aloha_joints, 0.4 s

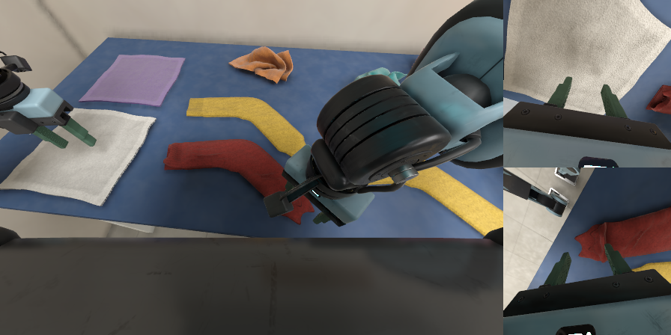R joints 146 31 -103 140 -78 75 -27, 311 -103 54, 0 0 -100, 74 67 0, 63. L joints 144 76 -106 112 96 -91 41, 457 414 62, 0 0 -100, 9 -100 0, 55. Torso joints 293. Base. Head 0 61. Camera 214 0 375, 48 0 -87, 0 -100 0
[2.517, 1.322, -1.844, 1.947, 1.675, -1.596, 0.707, 0.50, 2.555, 0.543, -1.791, 2.450, -1.368, 1.307, -0.465, 0.58, 0.293, 0.000, 0.000, 0.000, 0.001, 1.066]

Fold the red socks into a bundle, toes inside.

[2.517, 1.322, -1.844, 1.947, 1.675, -1.596, 0.707, 0.50, 2.508, 0.521, -1.830, 2.436, -1.443, 1.290, -0.450, 0.61, 0.293, 0.000, 0.000, 0.000, 0.001, 1.065]
